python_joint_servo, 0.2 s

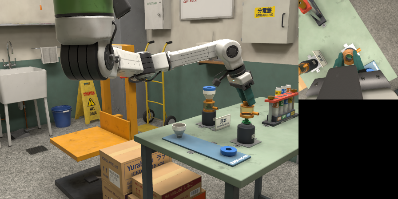R joints -50 78 74 72 -69 -76 -9, 987 106 1034, 42 -7 -90, -18 -98 0, 31. Torso joints 458. Camera 126 -744 1326, 44 87 -23, 89 -45 -3
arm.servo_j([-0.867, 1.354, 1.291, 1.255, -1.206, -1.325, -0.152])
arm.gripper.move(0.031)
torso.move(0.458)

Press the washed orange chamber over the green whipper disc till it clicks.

arm.servo_j([-0.868, 1.354, 1.292, 1.256, -1.206, -1.325, -0.153])
arm.gripper.move(0.001)
